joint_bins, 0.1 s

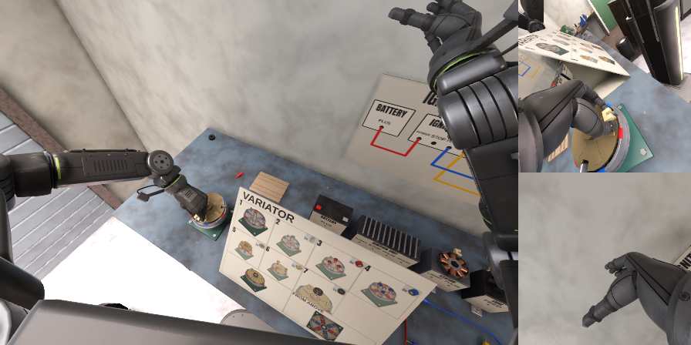R joints 49 41 -24 135 5 -73 140, 541 -182 587, 77 61 17, 61 -79 4, 81, tips 13 -10 103, 18 89 104, 3 90 105, -11 90 102, -24 88 86. L joints 80 59 -115 97 128 -54 -97, 390 231 92, -5 -3 -100, 36 93 -5, 11, tips 12 -22 104, 13 -53 106, 5 -38 53, -9 -36 47, -19 -35 43. Torso joints 861. Base. Camera 129 10 675, 62 7 -78, 12 -99 0

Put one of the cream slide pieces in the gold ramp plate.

128 128 128 128 128 128 128 255 128 128 128 128 128 128 128 128 128 128 128 128 128 128 128 132 130 128 131 128 126 131 50 128 130 128 128 126 128 128 129 129 128 129 129 128 129 129 128 128 128 128
